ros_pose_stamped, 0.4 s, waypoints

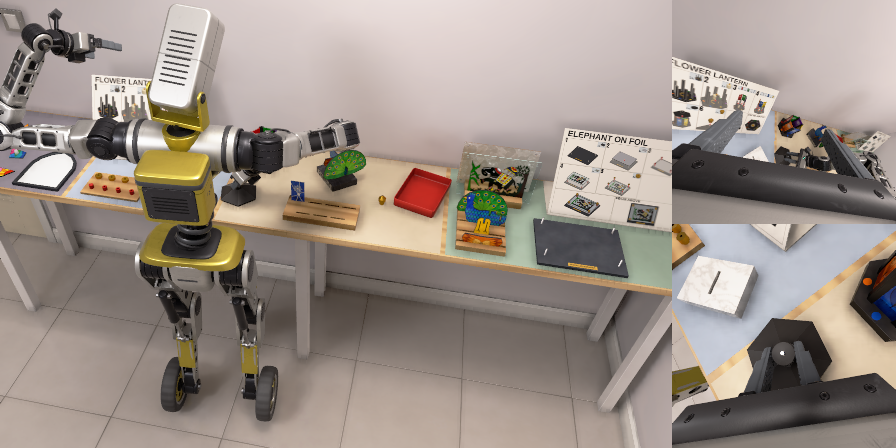R 337 -50 54, 30 48 -83, 85 -52 0, 29. L 325 308 529, 74 -45 -51, -26 -88 40, 110. Base. Camera -1220 -496 1376, 73 5 -69, 9 -100 3
right_pose: {position: {x: 0.3372, y: -0.0503, z: 0.0541}, orientation: {x: -0.833, y: -0.468, z: -0.258, w: 0.143}}
right_gripper: {position: 0.0287}
left_pose: {position: {x: 0.3247, y: 0.3079, z: 0.5291}, orientation: {x: 0.868, y: -0.026, z: 0.431, w: 0.245}}
left_gripper: {position: 0.1100}
base: {forward: 0.0000, left: 0.0000, turn_left: 0.000}

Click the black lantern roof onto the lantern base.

right_pose: {position: {x: 0.3400, y: -0.0508, z: 0.0866}, orientation: {x: -0.848, y: -0.441, z: -0.262, w: 0.135}}
right_gripper: {position: 0.0187}
base: {forward: -0.0001, left: 0.0000, turn_left: 0.000}
